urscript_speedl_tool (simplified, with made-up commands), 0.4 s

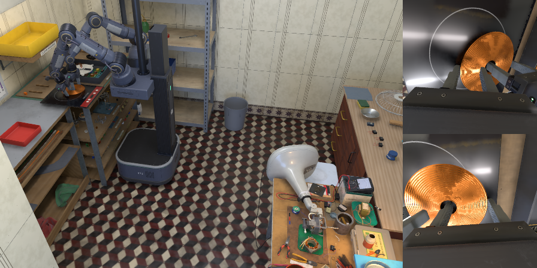R -898 1273 2168, 1 100 1, 18 -1 98, 73. L -920 1255 2063, 6 92 38, 16 -38 91, 42. Base. Camera 1316, 0 62 79, 100 -1 0

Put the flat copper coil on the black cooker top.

right: speedl(in_tool([0.000, 0.016, 0.008, 0.00, 0.00, 0.00]), a=5)
right: rq_move(88)
left: speedl(in_tool([0.000, -0.016, 0.001, 0.00, 0.00, 0.00]), a=5)
left: rq_move(162)
set_base([0.000, 0.000, 0.000])
